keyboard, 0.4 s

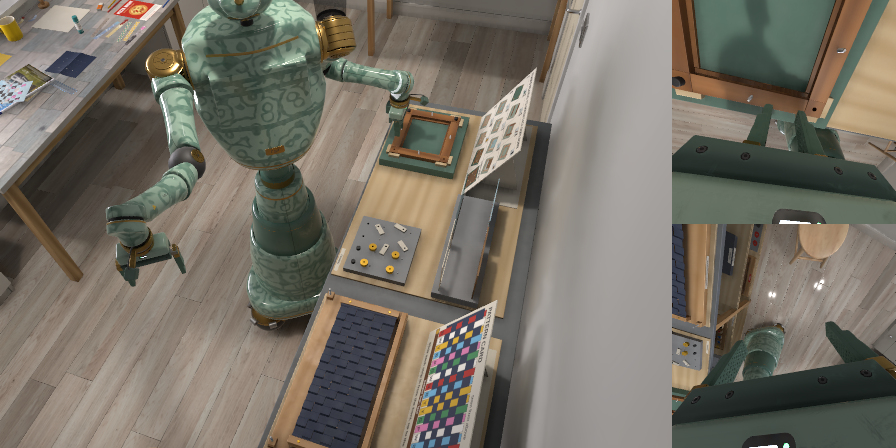R -493 1107 735, 1 100 1, -96 1 -26, 110. L 146 1400 1522, 1 100 0, -32 0 -95, 32. Base. Camera 1510, -5 79 62, 100 6 0

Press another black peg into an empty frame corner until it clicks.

L> a35 r2 s107
